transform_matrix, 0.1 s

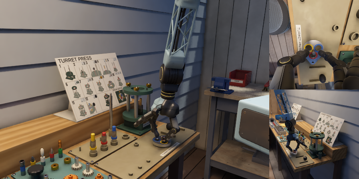R 683 27 47, 9 4 -100, 92 39 10, 28, tips 0 -28 176, 30 124 157, 0 24 178, -30 124 158. Camera -99 604 488, 85 -47 -24, -48 -88 2
matrix: -0.390 0.916 0.090 0.683 0.921 0.388 0.042 0.027 0.004 0.099 -0.995 0.047; gripper: 0.028; thumb: 0.000 -0.028 0.176; index: 0.030 0.124 0.157; middle: 0.000 0.024 0.178; ring: -0.030 0.124 0.158

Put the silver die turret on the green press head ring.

matrix: -0.390 0.916 0.092 0.683 0.921 0.388 0.043 0.028 0.004 0.102 -0.995 0.044; gripper: 0.023; thumb: 0.000 -0.027 0.176; index: 0.030 0.125 0.157; middle: 0.000 0.023 0.178; ring: -0.030 0.125 0.157
